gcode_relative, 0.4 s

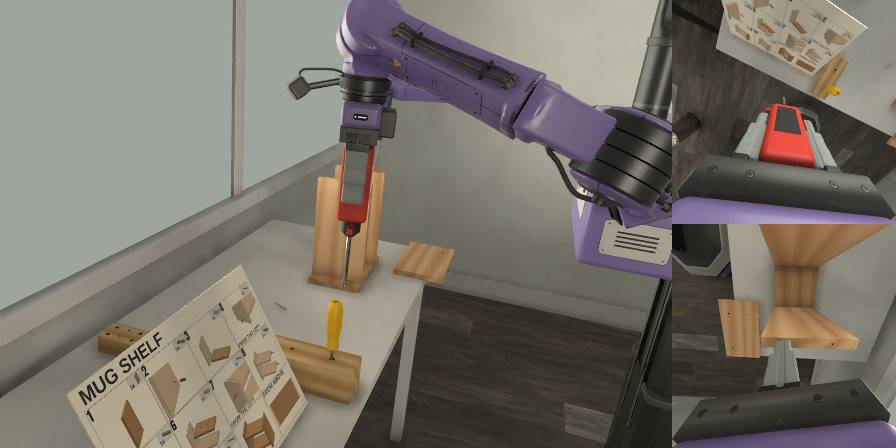R 658 -363 1095, 0 0 -100, 96 26 0, 0. L 458 452 1244, 2 0 -100, 28 -96 1, 46. Base. Camera 235 1161 1458, 31 -89 -34, -93 -35 7

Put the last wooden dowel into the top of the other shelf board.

T1 G91 G1 X-0.6 Y0.6 Z-13.4 A-0.5 B-0.1 C-0.1 S0.0
T2 G91 G1 X0.0 Y0.0 Z0.0 A0.0 B0.0 C0.0 S36.0
